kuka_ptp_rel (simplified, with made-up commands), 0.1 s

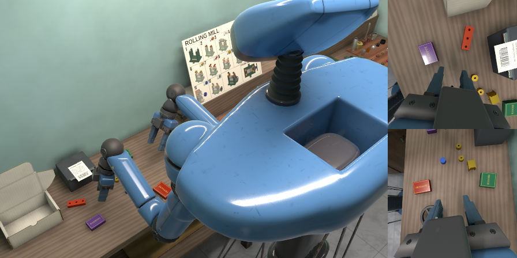R joints -11 31 83 34 -108 -75, 578 -2 119, -7 52 -85, 99 13 0, 50. L joints 1 15 104 -16 -110 57, 534 280 73, 13 27 -96, 90 -43 0, 40. Torso joints 696. Base. Camera -389 620 1224, 57 -48 -67, -64 -77 1

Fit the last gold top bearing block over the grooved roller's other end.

R: PTP_REL {A1 0.07, A2 0.00, A3 -0.04, A4 0.04, A5 0.00, A6 -0.06}
L: PTP_REL {A1 -0.08, A2 0.03, A3 -0.03, A4 -0.05, A5 -0.02, A6 0.06}
SET_base({forward 1.3, left 16.3, turn_left 0.00})
